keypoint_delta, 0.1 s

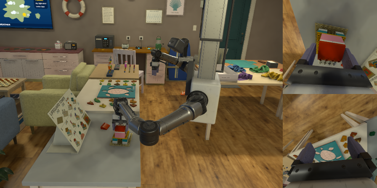R 138 540 1959, 0 100 0, -25 0 -97, 94. L -114 723 1275, -1 100 0, -100 -1 10, 74. Base. Camera 832, 1 36 93, 100 -2 0

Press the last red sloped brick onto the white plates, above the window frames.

R500500500 L500493500499501500499501500
